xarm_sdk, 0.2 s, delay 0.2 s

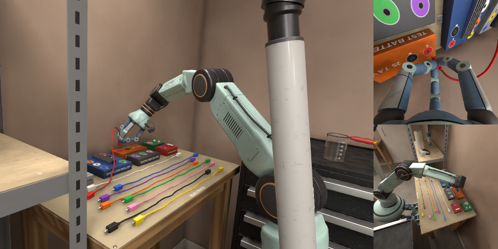R 652 -115 77, 38 50 -78, 47 62 62, 4, tips 0 -5 143, 12 3 145, -12 4 145. Base. Camera -112 595 356, 53 -83 -19, -83 -55 8
arm.set_servo_cartesian([651.7, -115.0, 76.6, 141.4, 0.0, 143.0])
arm.set_gripper_position(26)
arm.move_thumb(0.0, -5.3, 142.5)
arm.move_index(12.0, 3.3, 145.0)
arm.move_middle(-12.2, 4.1, 145.3)
base.move(0.0, 0.0, 0.0)

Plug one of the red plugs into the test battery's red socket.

arm.set_servo_cartesian([655.1, -110.8, 74.6, 141.4, 0.1, 142.9])
arm.set_gripper_position(0)
arm.move_thumb(0.0, -0.5, 139.7)
arm.move_index(-8.0, -1.8, 134.0)
arm.move_middle(8.8, -0.9, 133.3)
base.move(-0.1, 0.1, 0.0)
